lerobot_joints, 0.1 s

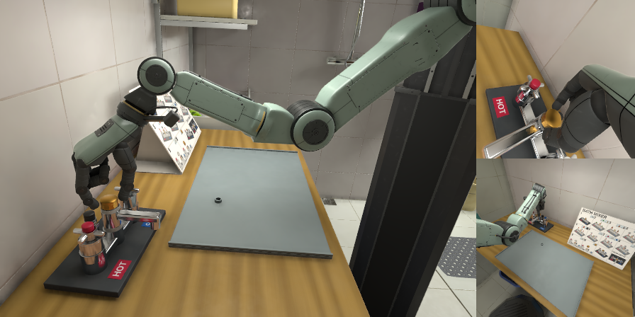R joints 38 41 72 15 -79 -24, 698 -390 125, 0 0 -100, 98 -21 0, 21, tips 19 28 148, 21 84 150, 8 54 84, -13 50 74. Torso joints 640. Base. Camera 896 143 456, -67 -62 -41, -69 72 5
{"j1.pos": 37.8, "j2.pos": 41.2, "j3.pos": 72.1, "j4.pos": 15.2, "j5.pos": -79.3, "j6.pos": -23.7, "grip.pos": 19, "thumb_x.pos": 18.5, "thumb_y.pos": 28.4, "thumb_z.pos": 148.1, "index_x.pos": 21.5, "index_y.pos": 83.9, "index_z.pos": 149.7, "middle_x.pos": 8.4, "middle_y.pos": 53.7, "middle_z.pos": 84.0, "ring_x.pos": -13.4, "ring_y.pos": 50.1, "ring_z.pos": 73.9, "t1.pos": 640.5, "forward.pos": 0.0, "left.pos": 0.0, "turn_left.pos": 0.0}

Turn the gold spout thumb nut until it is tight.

{"j1.pos": 37.8, "j2.pos": 41.2, "j3.pos": 72.1, "j4.pos": 15.2, "j5.pos": -79.3, "j6.pos": -23.7, "grip.pos": 13, "thumb_x.pos": 1.0, "thumb_y.pos": 34.5, "thumb_z.pos": 148.2, "index_x.pos": 37.9, "index_y.pos": 78.2, "index_z.pos": 149.7, "middle_x.pos": 8.4, "middle_y.pos": 53.7, "middle_z.pos": 83.2, "ring_x.pos": -13.4, "ring_y.pos": 50.1, "ring_z.pos": 73.3, "t1.pos": 640.5, "forward.pos": 0.1, "left.pos": 0.0, "turn_left.pos": 0.0}
